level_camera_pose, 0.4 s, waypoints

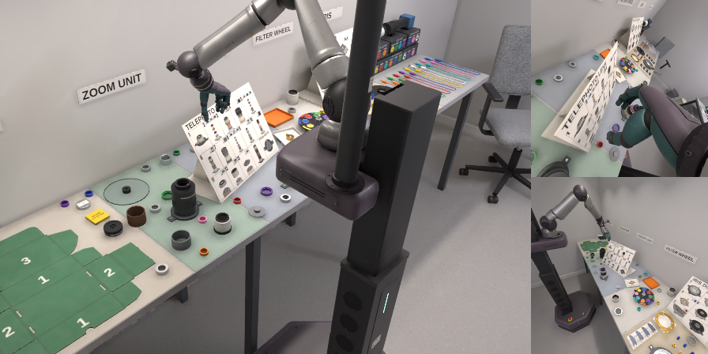R -146 746 1433, 0 100 1, 55 -1 83, 55, tips 15 12 124, 23 82 125, 6 82 125, -10 40 66, -22 39 60. Base. Camera 1056, 2 57 82, 100 -3 0
R463686608500600501555499583055t500500500i500500500m500500500r500500500l500500500 B500500500

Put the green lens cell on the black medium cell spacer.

R432678601500600500555500583055r500500499
